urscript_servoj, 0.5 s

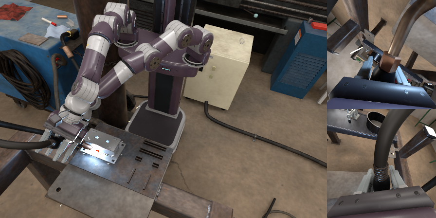R joints -14 56 14 39 -46 38 -151, 760 -113 928, 69 -28 -67, 7 -90 44, 45. L joints -31 65 30 21 117 -17 -78, 726 -140 834, 82 -19 -54, -7 90 -42, 48. Torso joints 600. Base. Camera 982 287 1528, -65 -16 -74, -33 94 8
servoj([-0.2507, 0.9750, 0.2425, 0.6840, -0.7959, 0.6634, -2.6433]) # right
rq_move(134) # right
servoj([-0.5381, 1.1343, 0.5219, 0.3635, 2.0378, -0.2948, -1.3587]) # left
rq_move(124) # left
set_torso([0.600])
set_base([0.000, 0.000, 0.0000])

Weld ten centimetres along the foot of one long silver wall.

servoj([-0.2646, 0.9750, 0.2499, 0.6873, -0.8279, 0.6697, -2.6481]) # right
rq_move(170) # right
servoj([-0.5572, 1.1481, 0.4638, 0.3873, 2.0744, -0.3362, -1.3652]) # left
rq_move(149) # left
set_base([0.000, 0.000, -0.0001])
